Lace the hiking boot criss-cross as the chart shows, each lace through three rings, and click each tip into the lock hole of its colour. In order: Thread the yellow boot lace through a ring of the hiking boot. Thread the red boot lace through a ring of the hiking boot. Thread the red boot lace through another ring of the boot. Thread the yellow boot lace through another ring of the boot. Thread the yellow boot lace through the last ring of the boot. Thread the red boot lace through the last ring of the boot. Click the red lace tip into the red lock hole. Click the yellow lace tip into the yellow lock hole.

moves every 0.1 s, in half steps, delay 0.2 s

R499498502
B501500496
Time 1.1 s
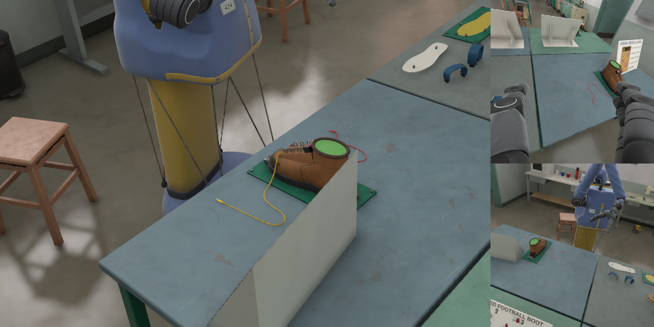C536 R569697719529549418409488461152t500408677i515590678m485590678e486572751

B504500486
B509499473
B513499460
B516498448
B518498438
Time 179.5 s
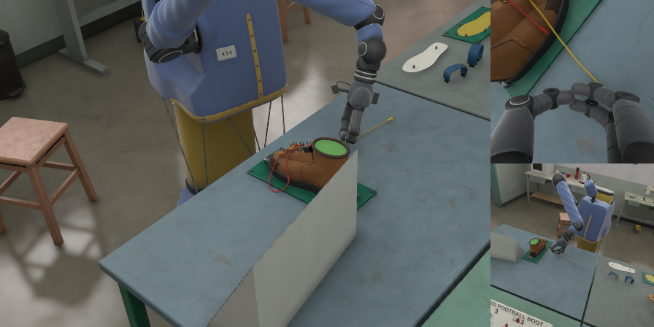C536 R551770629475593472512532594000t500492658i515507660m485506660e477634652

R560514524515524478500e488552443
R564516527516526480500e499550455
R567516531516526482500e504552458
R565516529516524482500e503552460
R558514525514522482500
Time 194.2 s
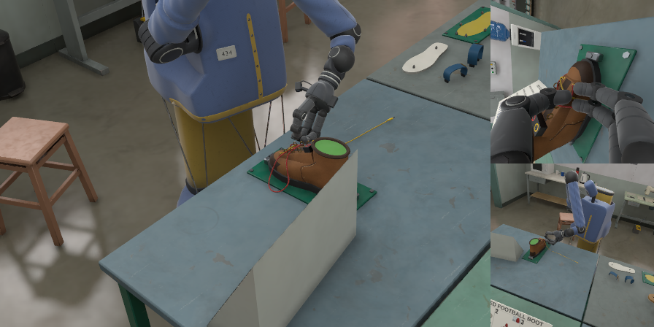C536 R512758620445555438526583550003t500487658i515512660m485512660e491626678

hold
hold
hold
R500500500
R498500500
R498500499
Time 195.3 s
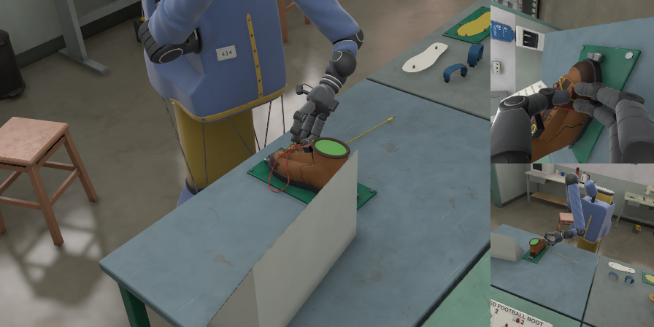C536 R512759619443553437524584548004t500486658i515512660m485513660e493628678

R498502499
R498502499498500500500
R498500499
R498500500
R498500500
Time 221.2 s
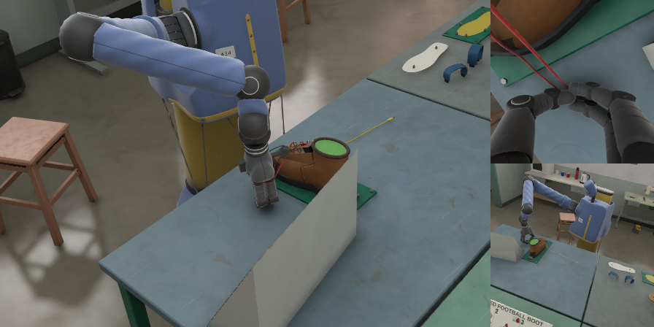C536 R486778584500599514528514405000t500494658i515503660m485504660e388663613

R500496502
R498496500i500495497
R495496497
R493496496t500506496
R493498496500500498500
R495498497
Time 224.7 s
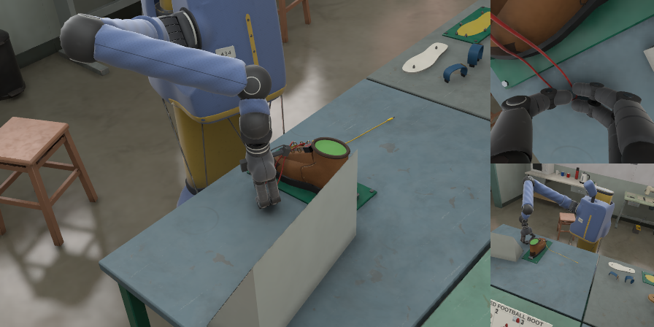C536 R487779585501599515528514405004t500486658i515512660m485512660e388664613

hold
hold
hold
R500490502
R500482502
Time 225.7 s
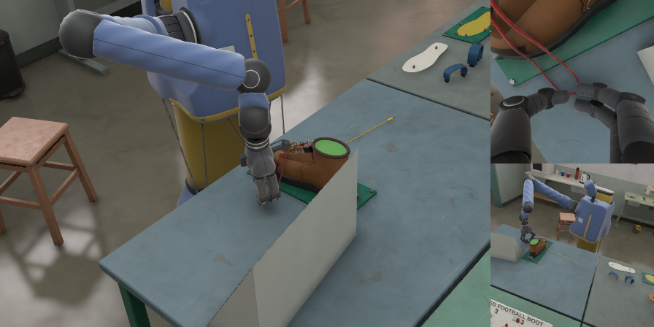C536 R487772585501599515528514405007t500485659i515514660m485514660e388660615

hold
hold
hold
R512458514486470495500
R521422528473438492500e489442538
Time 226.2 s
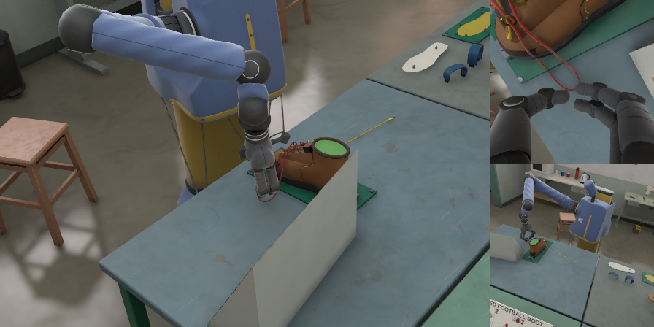C536 R487769585501599515528514405007t500485659i515514660m485514660e388659615

R525404535469428491500e483432547
R527412535469428491500e478444545
R529430532470430497500e485454539
R531448534467430502500e498458533
R531464534467432508500e510458531
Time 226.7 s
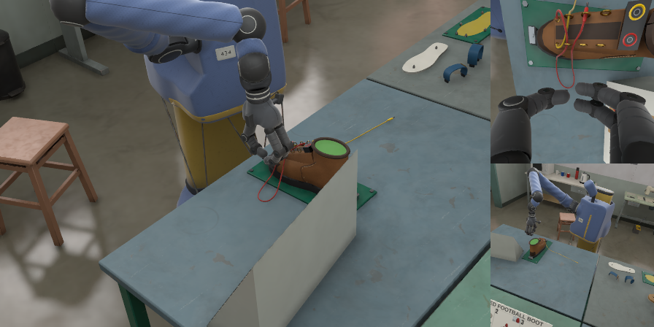C536 R493748592507599490580488441007t500485659i515514660m485514660e384643627

R529472536464432513500e517458529
R530480538465434515500e521464526
R532484537465434515500e516470525
R531488536465432515500e512476522
R529492536463434517500e509480518
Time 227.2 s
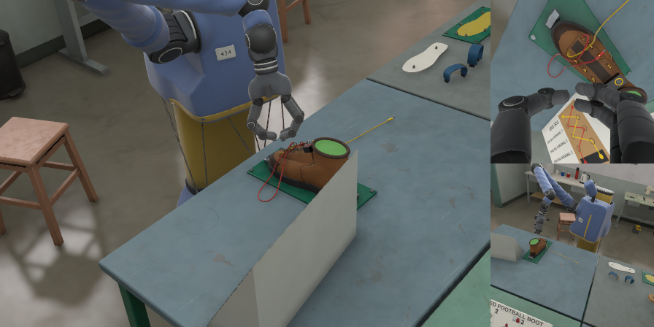C536 R502741600512592463599489506007t500485659i515514660m485514660e388631636

R532496537462436520500e523478517
R534500539461440526500e542474519
R534506539461444532500e569468520
R534514539458448537500e593466525
R534518539456448538500e604468528
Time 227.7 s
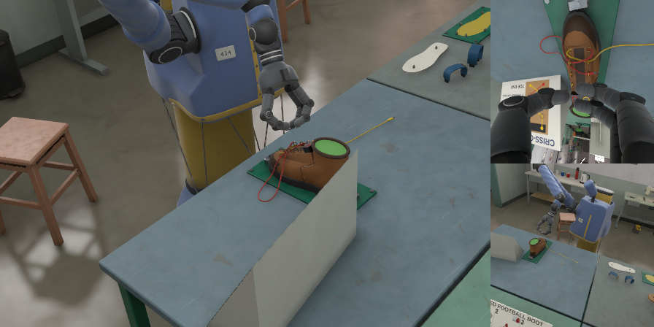C536 R511741609521579442577522559007t500485659i515514660m485514660e399623643

R534520539456450538500
R534518537456450538500
R531520534458452537500
R518512522475470523500
R504502509491490506500
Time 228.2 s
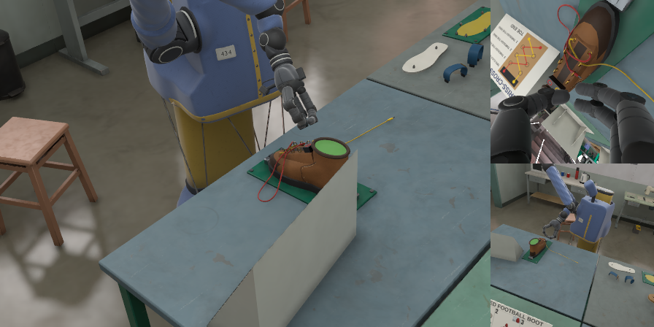C536 R520746618529559425528570566007t500485659i515514660m485514660e429616651

R499496502
hold
R501498504499500502500
R501496512498492519500e505494513
R498494519497484538500
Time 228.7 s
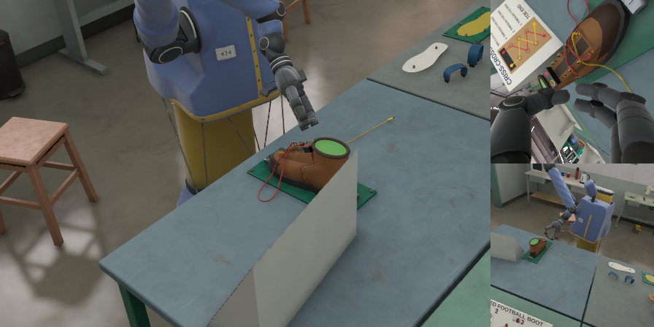C536 R520746619531557424523573564007t500485659i515514660m485514660e431616652

R500498516496478550500
R504506509498474558500
R507512504499472562500e529500507
R507514504500470560500e535500510
R508514506502468559500e537502507
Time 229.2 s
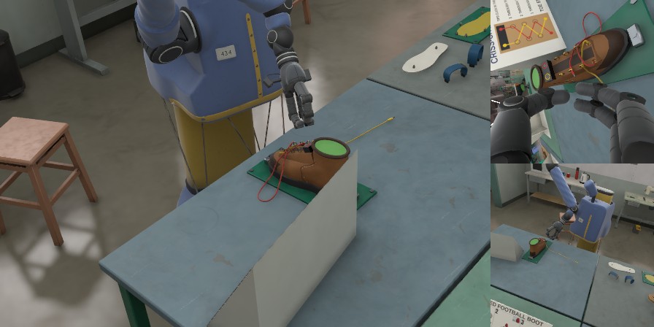C536 R520747622520565427479576562007t500485659i515514660m485514660e434614655

R507514504503470555500
R505510503502482534500
hold
hold
hold
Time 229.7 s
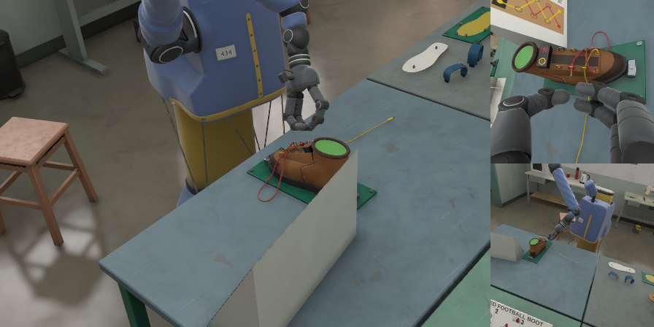C536 R521751622506572431436556552007t500485659i515514660m485514660e444614658

R475484467
R453472433
R447472427500500498500e403508466
R456476439e422508478
R471482456e446508480
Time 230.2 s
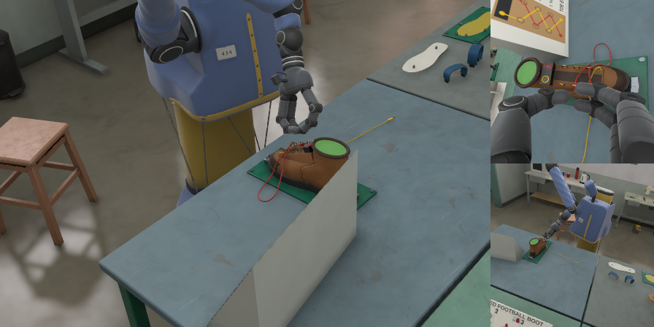C536 R513748611507572431437557553007t500485659i515514660m485514660e429615653

R482492469e467510481
R495510481e491514480
R503520487e507516480
R506518492
R508514498
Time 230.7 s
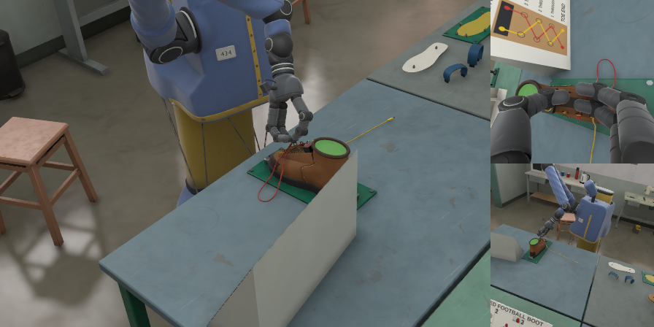C536 R509748602507572431437557552007t500485659i515514660m485514660e422618648

R507506504
R506500507
R506498509
R506498509
R505498505
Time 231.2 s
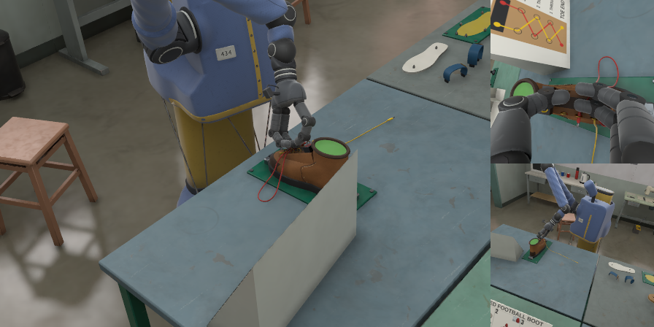C536 R511751602507571430437557552007t500485659i515514660m485514660e425619648

hold
hold
hold
R498498500500498498500
R498498499
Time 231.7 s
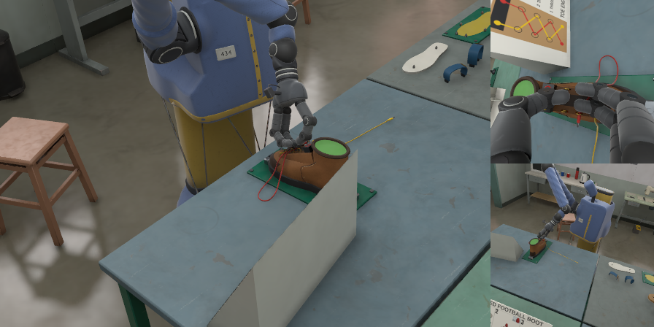C536 R511751602507571430437557552007t500485659i515514660m485514660e426619648

R498498500500498500500
hold
hold
R500496502
hold
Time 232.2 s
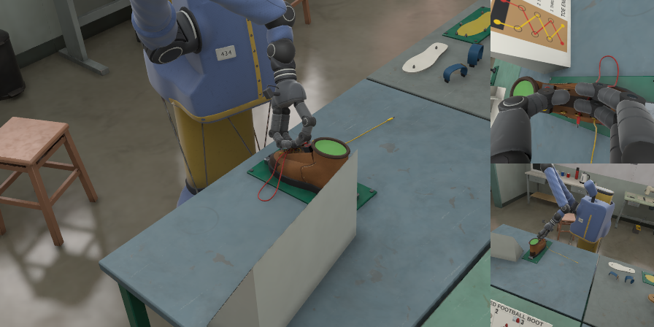C536 R511751602508572431436557552007t500485659i515514660m485514660e424619647

hold
R500498502496502499500
R501498504490504500500
R503500503490504500500
hold
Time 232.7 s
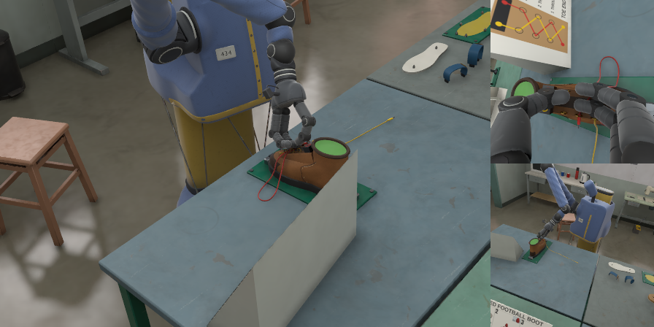C536 R511751602508570429437559551007t500485659i515514660m485514660e425619647

R502502501
R499498502
hold
hold
hold
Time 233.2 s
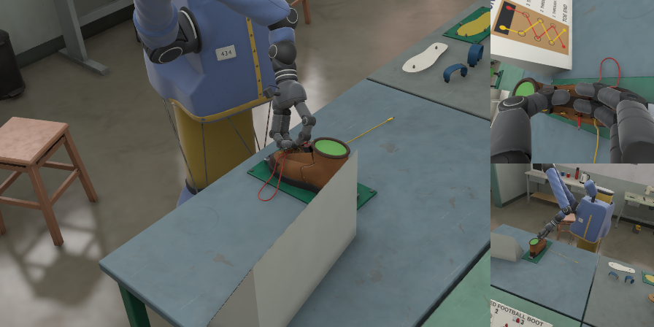C536 R511751602507568427438560550007t500485659i515514660m485513660e429618649

hold
hold
R500498502497502503500
R500498502495506505500
R500498502495508505500
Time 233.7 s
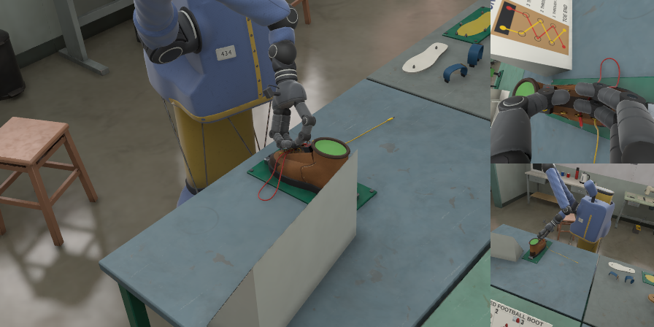C536 R511751602506567426437560550007t500485659i515514660m485513660e431618649

R498498500493508506500m500501501
R496498501493508506500
R498498500493508506500
R498498500493506506500
R498498500495506505500
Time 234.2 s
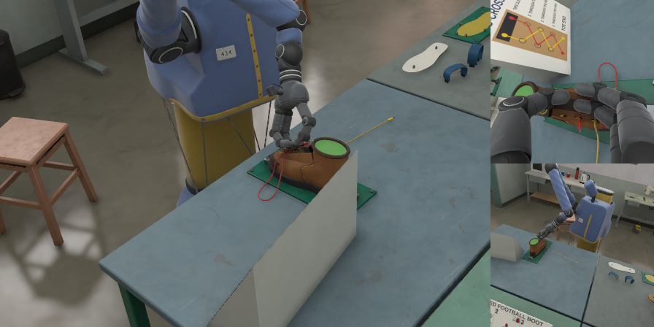C536 R510750601497564423438559551007t500484659i515514660m485514660e441618653

hold
R500498502498502500500
hold
hold
R500500502
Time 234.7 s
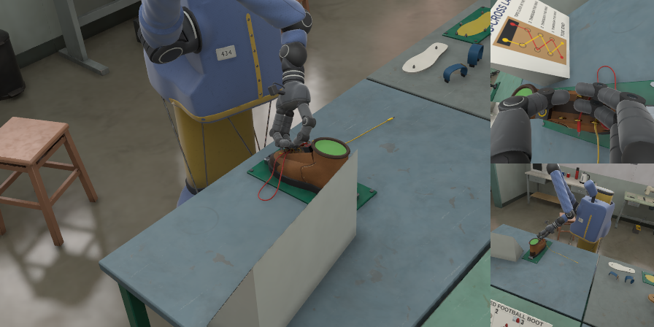C536 R509750601493562422438559552007t500484659i515514660m485514660e445618654

Rm500501500
R502500501
hold
hold
hold
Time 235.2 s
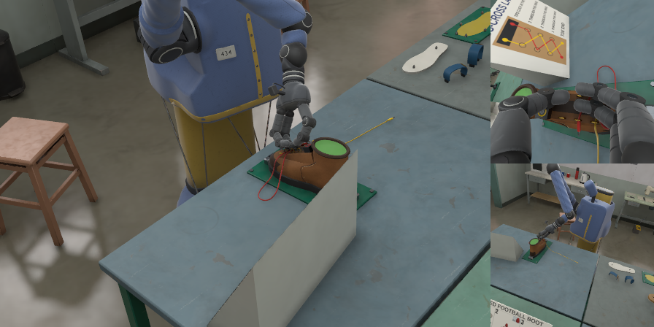C536 R510751601493562422438559552007t500484659i515514660m485513660e445618654

hold
R500498502
R499496502
R499494502
R499492504m500501501
Rm500501501
R499494504
R499494504m500499500
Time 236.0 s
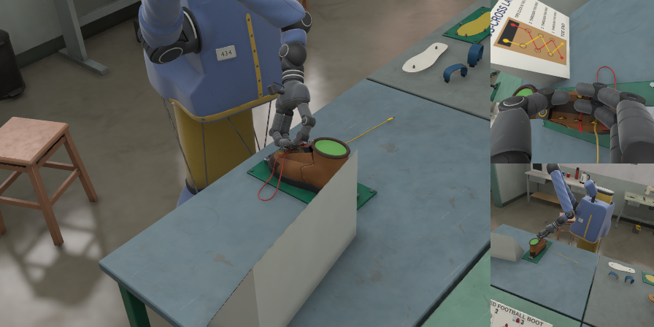C536 R509750601493562422438559552007t500484659i515514660m485514660e444617654

R499492504
hold
R499492504
R499490504
R497488505
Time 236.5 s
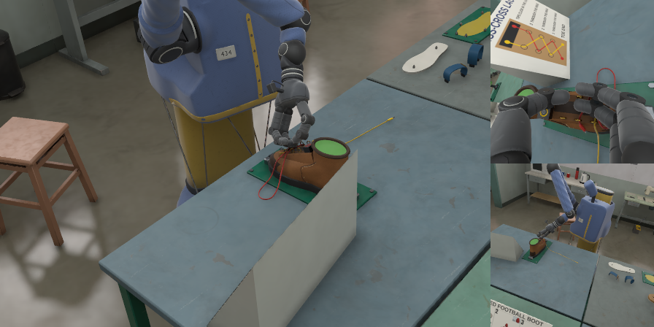C536 R509749602493562422438559552007t500484659i515514660m485514660e444617655

R498484509
R499480515
R508476525e506484523
R515476529e519476543
R512484522e516482533
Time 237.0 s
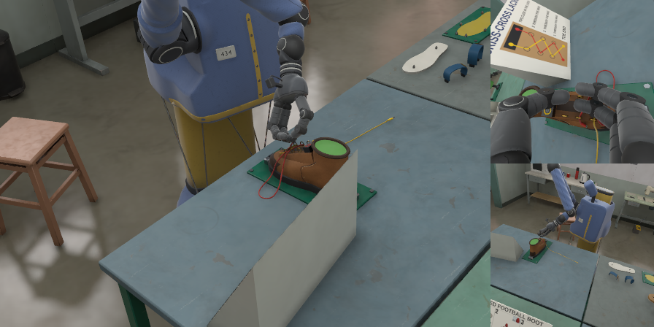C536 R509745605494562422438559552007t500484659i515514660m485513660e442614658

R504494509
hold
hold
R499490496505524480500
R496484493511550460500
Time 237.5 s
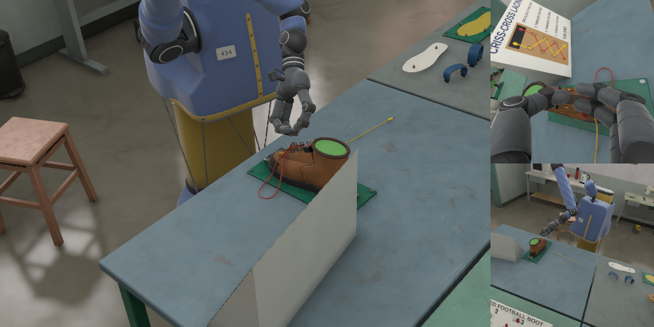C536 R510743607493562422438559552007t500484659i515514660m485513660e444611663

R493482487513558452500e460512471
R492484485513558452500e454512470
R491482488513558452500
R491482488511558454500
R493482487513558453500
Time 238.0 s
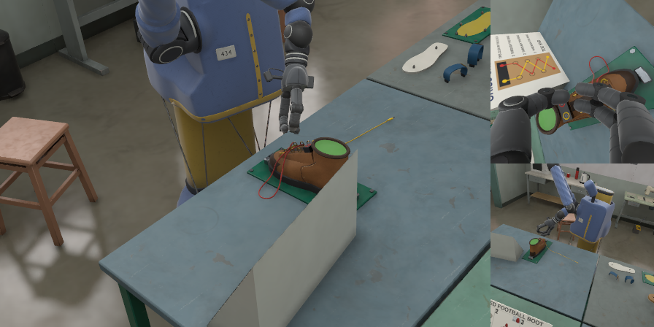C536 R508740604485575436500565576007t500485659i515514660m485513660e432613656

R493484487513558452500e431524461
R491488488513556452500e425526463
R489490488511556454500e424532459
R488492486512560458500e436534458
R490496484514564464500e452534462
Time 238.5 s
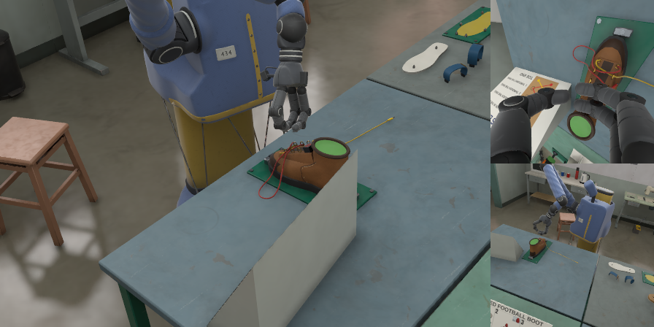C536 R505737600491588453565541564007t500485659i515514660m485513660e414620645

R491500482514568472500e477532466
R489506480514570480500e498526474
R487512479517572484500e508510490
R487514479517572484500e502514485
R486512479514572482500e488532468
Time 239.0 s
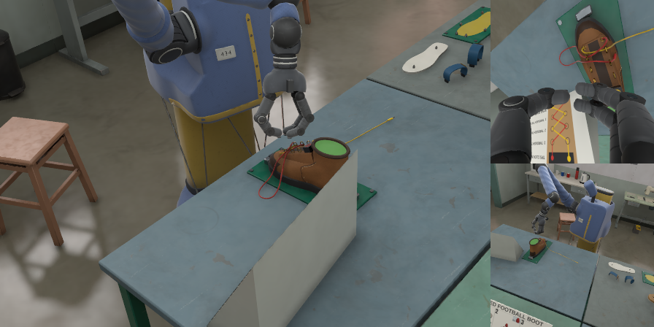C536 R502739594490596472598514511007t500485659i515514660m485513660e409625639

R484516477516572482500e475546457
R485520479517572484500e471550456
R487518481517572484500e462552456
R490520484515570484500e456556457
R488526484515568484500e453560458
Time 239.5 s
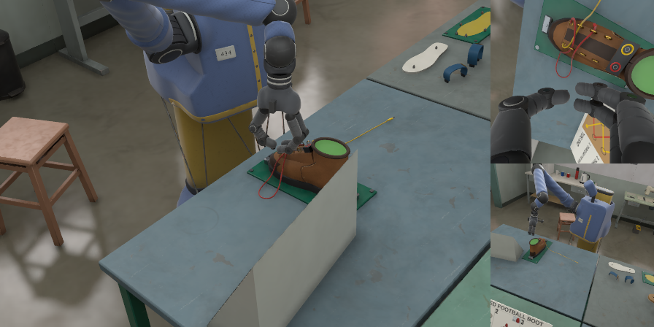C536 R498744589494600494584502447007t500485659i515514660m485513660e402636629

R488544484514556490500e468560461
R488562486512542497500e489558462
R493574489511536501500e499558461
R496574493511534501500e499558463
R497574495511534501500e497558464
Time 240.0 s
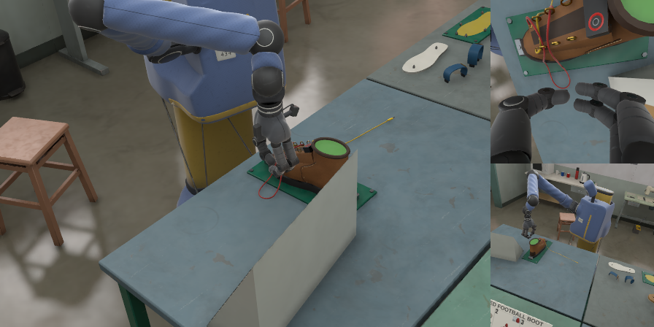C536 R495759585500600508549507413007t500485659i515514660m485513660e396651619

R497568495508532500500e494556468
R497540497504520501500
R498512500
hold
R501496504
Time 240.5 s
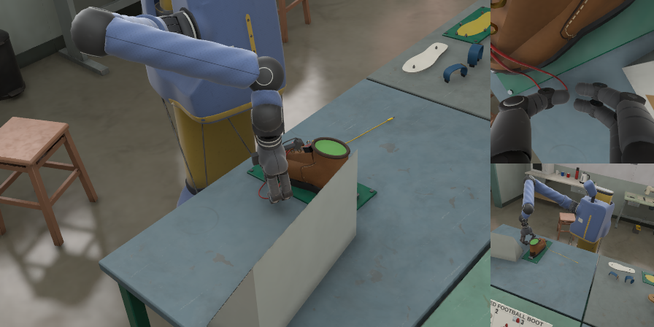C536 R495773583501599515528514405007t500485659i515514660m485513660e396661613

R501498504
R499502515502504500500
R500506527504510501500
R501506531507512502500
R502508526505510503500
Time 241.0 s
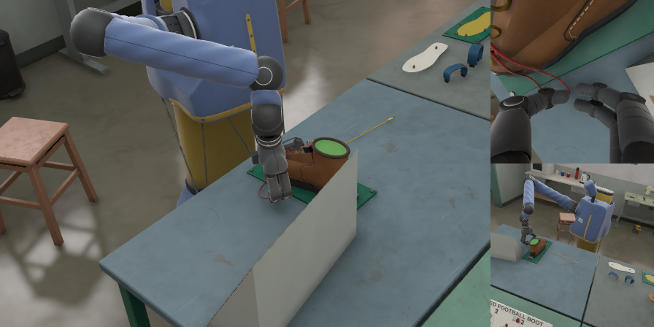C536 R494774586501599516525515404007t500485659i515514660m485513660e395662613

R502510518
R500510510
R499508506
R501508506
R501506506
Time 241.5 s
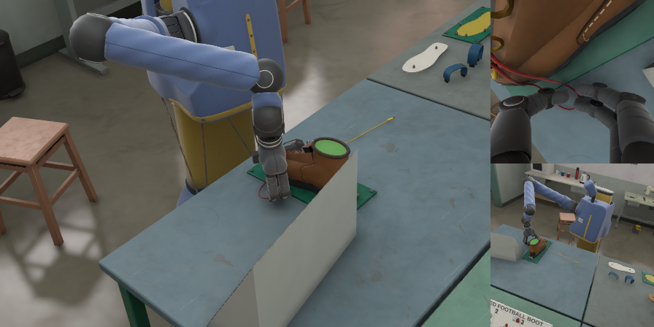C536 R494777590501598518520517404007t500485659i515514660m485513660e394664612

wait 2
R500496502
hold
R500498502
R500502502502500500500
R500504502
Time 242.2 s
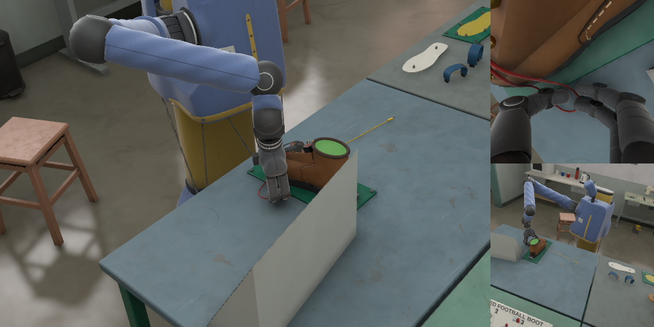C536 R495778590501598518520517404007t500485659i515514660m485513660e394665611

R501502504
R501502504
R501502504m500501500
R500496502
hold
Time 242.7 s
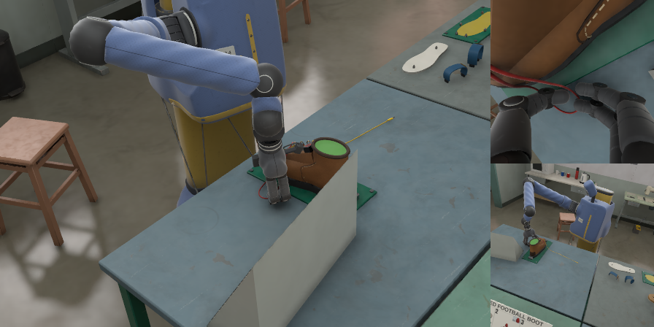C536 R495779590501598519520518404007t500485659i515514660m485513660e394666611

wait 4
Rm500501501
R501500504
R501500504500502500500
R501502504
R500498502500500500500
hold
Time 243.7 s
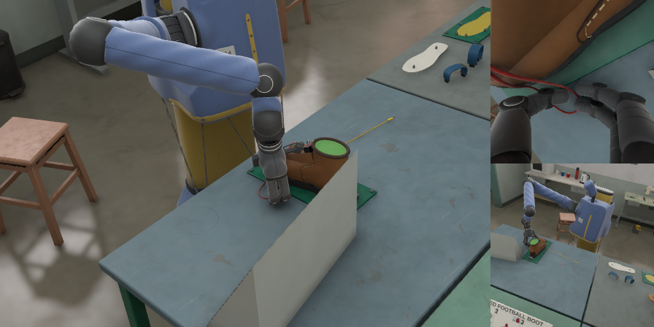C536 R495779590501598519520518404007t500485659i515514660m485514660e394666611

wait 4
Rt500505500i500495500m500496501
hold
R501496504t500505500i500495500m500495500
Rt500504500i500495500m500494500
R501498504t500504500i500495500m500494499
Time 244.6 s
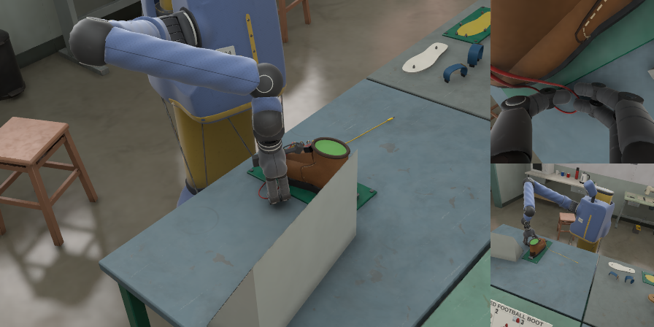C536 R495779590501598519520518404001t500488659i515511660m485512661e394666611

Rt500504500i500499500m500495500
Rt500504500i500501500m500495500
Rt500502498i500497498m500498498
Rt500504496i500494497m500496497
Ri500493497m500496497
